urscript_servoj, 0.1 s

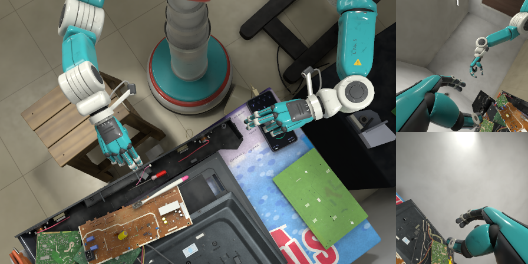R joints 78 6 -30 66 51 -57 -9, 521 17 363, 43 38 -82, 62 54 57, 23, tips 10 14 82, 15 47 83, 4 48 82, -6 27 44, -14 25 40. L joints -34 125 23 67 25 67 82, 417 230 390, 36 -58 -74, -31 67 -67, 45, tips 10 -3 82, 16 -58 83, 4 -58 83, -7 -26 44, -14 -26 39. Torso joints 317. Camera 574 146 1061, -17 -3 -98, -19 98 0
servoj([1.3676, 0.1101, -0.5211, 1.1508, 0.8901, -0.9907, -0.1616]) # right
rq_move(161) # right
set_thumb([0.010, 0.014, 0.082]) # right
set_index([0.015, 0.047, 0.083]) # right
set_middle([0.004, 0.048, 0.082]) # right
set_ring([-0.006, 0.027, 0.044]) # right
set_little([-0.014, 0.025, 0.040]) # right
servoj([-0.5955, 2.1828, 0.4086, 1.1672, 0.4366, 1.1627, 1.4314]) # left
rq_move(75) # left
set_thumb([0.010, -0.003, 0.082]) # left
set_index([0.016, -0.058, 0.083]) # left
set_middle([0.004, -0.058, 0.083]) # left
set_ring([-0.007, -0.026, 0.044]) # left
set_little([-0.014, -0.026, 0.039]) # left
set_torso([0.317])

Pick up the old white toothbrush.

servoj([1.3782, 0.1107, -0.5089, 1.1783, 0.8770, -1.0154, -0.1462]) # right
rq_move(160) # right
set_index([0.015, 0.048, 0.083]) # right
set_little([-0.014, 0.026, 0.039]) # right
servoj([-0.5630, 2.1749, 0.4132, 1.1802, 0.4186, 1.1565, 1.4497]) # left
rq_move(74) # left
set_thumb([0.010, -0.004, 0.082]) # left
set_little([-0.013, -0.026, 0.039]) # left
set_torso([0.294])
